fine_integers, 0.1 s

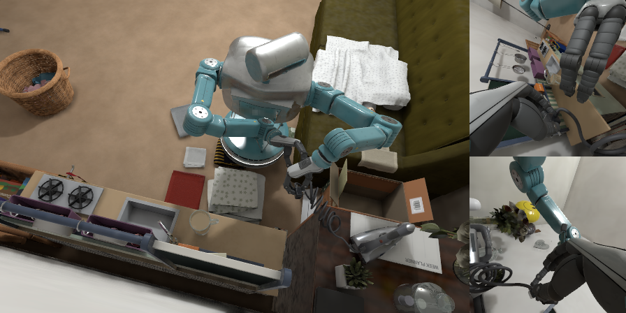R 552 182 916, 89 41 -18, -5 49 87, 40, tips 15 19 125, 21 74 125, 4 74 125. L 642 190 925, 39 19 -90, -26 96 9, 16, tips 15 -29 124, 21 -60 125, 4 -60 125. Camera 1023 14 1798, -46 -6 -89, -23 97 5
55214,18242,91559,6072,17837,10878,4044,1527,1899,12466,2106,7438,12539,418,7449,12497,64245,18976,92509,-3374,26930,2024,1613,1531,-2901,12408,2063,-6032,12469,440,-5995,12526

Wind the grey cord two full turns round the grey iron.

55217,18369,91617,6057,17836,10890,4080,1545,1876,12432,2103,7477,12542,419,7466,12503,64097,18750,92652,-3371,26977,2008,137,1802,-5534,11429,2006,-4502,11837,421,-5056,12114
